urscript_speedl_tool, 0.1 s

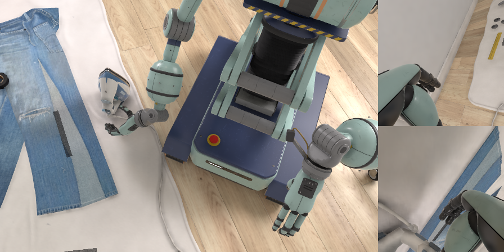R -172 1244 733, -65 33 69, -41 60 -68, 68, tips 15 5 125, 21 89 125, 4 89 126, -13 89 122. L 319 873 274, 0 100 0, 38 0 92, 96, tips 15 12 123, 21 -106 124, 4 -106 125, -13 -107 122. Camera 1347, 8 87 49, 100 -9 0

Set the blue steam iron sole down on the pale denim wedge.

speedl(in_tool([0.013, -0.006, 0.003, -0.06, -0.20, -0.26]), a=5) # right
rq_move(74) # right
set_thumb([0.000, 0.000, 0.000]) # right
set_index([0.000, 0.000, 0.000]) # right
set_middle([0.000, 0.000, 0.000]) # right
set_ring([0.000, 0.000, 0.000]) # right
speedl(in_tool([0.000, 0.000, 0.000, 0.00, 0.00, 0.00]), a=5) # left
rq_move(0) # left
set_thumb([0.000, 0.000, 0.000]) # left
set_index([0.000, 0.000, 0.000]) # left
set_middle([0.000, 0.000, 0.000]) # left
set_ring([0.000, 0.000, 0.000]) # left
